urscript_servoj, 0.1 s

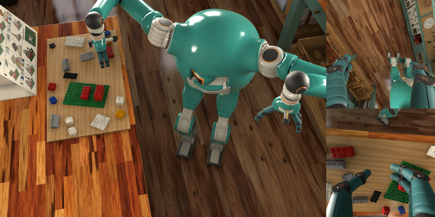R joints -46 56 90 136 106 -103 -27, 159 -494 898, 3 3 -100, 83 55 4, 44, tips 0 -31 146, 12 30 146, -12 30 146. L joints 105 95 -33 121 -58 115 -27, 371 297 1032, 1 0 -100, 0 -100 0, 126, tips 0 75 145, 12 -74 147, -12 -74 147. Torso joints 348. Base. Camera 1152 112 2158, -53 -17 -83, -29 96 -1
servoj([-0.7958, 0.9717, 1.5776, 2.3651, 1.8423, -1.7995, -0.4698]) # right
rq_move(167) # right
set_thumb([0.000, -0.031, 0.146]) # right
set_index([0.012, 0.030, 0.146]) # right
set_middle([-0.012, 0.030, 0.146]) # right
servoj([1.8350, 1.6509, -0.5704, 2.1060, -1.0151, 2.0128, -0.4718]) # left
rq_move(0) # left
set_thumb([0.000, 0.075, 0.145]) # left
set_index([0.012, -0.074, 0.147]) # left
set_middle([-0.012, -0.074, 0.147]) # left
set_torso([0.348])
set_base([0.000, 0.000, 0.0000])

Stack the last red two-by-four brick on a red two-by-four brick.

servoj([-0.8284, 0.8961, 1.5893, 2.3704, 1.8474, -1.8056, -0.8919]) # right
rq_move(166) # right
set_thumb([0.000, -0.032, 0.146]) # right
servoj([1.8332, 1.6513, -0.5710, 2.1067, -1.0163, 2.0111, -0.4728]) # left
set_base([0.000, 0.000, -0.0002])
